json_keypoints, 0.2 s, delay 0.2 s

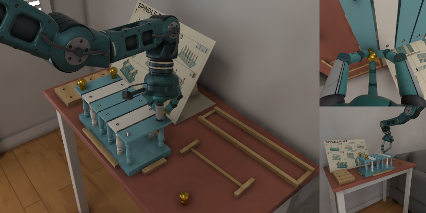R 493 301 165, 8 27 -96, 23 93 28, 22, tips 0 -20 152, 17 10 151, -16 9 152. Base. Camera 371 -430 763, 12 78 -62, 99 -15 1
{"arm": {"points": [483.9, 267.9, 280.2, 488.2, 281.0, 159.2, 497.8, 320.2, 171.0], "thumb": [0.0, -20.2, 152.0], "index": [16.7, 9.6, 151.4], "middle": [-16.1, 9.3, 152.0]}, "base": [0.0, 0.0, 0.000]}

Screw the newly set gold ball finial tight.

{"arm": {"points": [460.9, 286.5, 281.1, 479.4, 295.4, 162.0, 503.3, 306.8, 169.8], "thumb": [0.0, -9.4, 147.3], "index": [4.9, 2.3, 145.0], "middle": [-2.8, 1.7, 144.7]}}
